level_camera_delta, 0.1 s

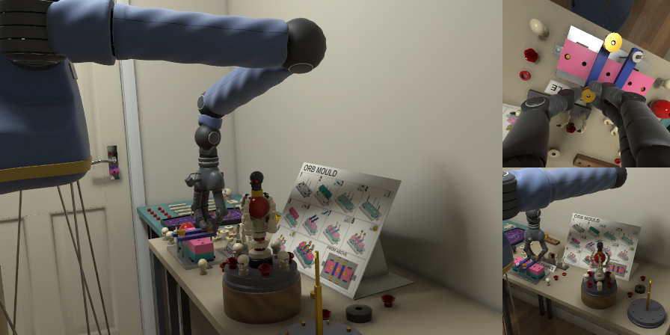R -142 404 1556, -3 100 2, -67 -3 74, 12, tips 0 -18 175, 15 12 177, -15 20 178. Base. Camera 505, -1 15 99, 100 5 0

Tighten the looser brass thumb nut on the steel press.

R502498503500501500503t500498500i500503500m500503500 B500500500
